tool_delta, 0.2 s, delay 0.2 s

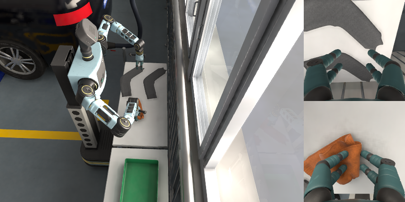R -97 1442 975, 4 99 14, -29 15 -95, 26, tips 18 -20 131, 19 22 131, -19 21 131, -19 -26 130. L -78 1337 1437, 0 100 0, 9 0 100, 58, tips 19 37 131, 19 -37 131, -19 -37 131, -19 37 131. Base. Camera 1462, 1 79 62, 100 -2 0

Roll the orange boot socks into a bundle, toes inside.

R500498504499500500487t500507500i500494500m500492500r500498501 L500500500500500500501t500501499i500500500m500500500r500500500 B500500500
